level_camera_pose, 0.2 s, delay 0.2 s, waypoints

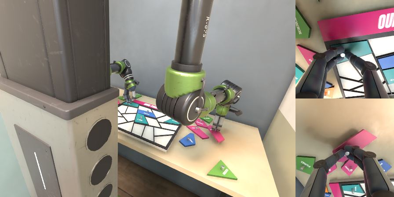R 395 412 643, 0 100 0, -49 0 -87, 0, tips 0 -8 145, 12 8 146, -12 11 147. L -88 424 913, 2 100 -1, 74 -2 -67, 0, tips 0 8 146, 12 -9 147, -12 -9 147. Base. Camera 1267, 3 40 92, 100 -8 0
R599603411500600500451500413000t500500500i500500500m500500500 L478606478502600499574498433000t500500500i500500500m500500500 B500500500

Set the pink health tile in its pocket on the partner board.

R598600411500600500451500413000t500503499i500498499m500498499 Lt500501499i500499499m500499499
